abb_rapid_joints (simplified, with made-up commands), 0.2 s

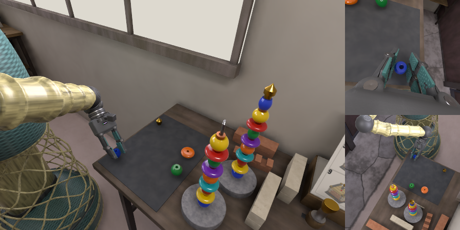R joints 110 6 63 129 69 93 -31, 547 67 40, 59 -30 -75, -44 -90 1, 30. Torso joints 557. Camera 895 -329 605, -24 75 -61, 94 33 3
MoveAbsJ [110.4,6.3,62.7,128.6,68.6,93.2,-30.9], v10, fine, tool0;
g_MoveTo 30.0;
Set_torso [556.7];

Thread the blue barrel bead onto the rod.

MoveAbsJ [113.3,7.9,65.2,128.9,71.7,93.5,-33.5], v200, fine, tool0;
g_MoveTo 24.4;
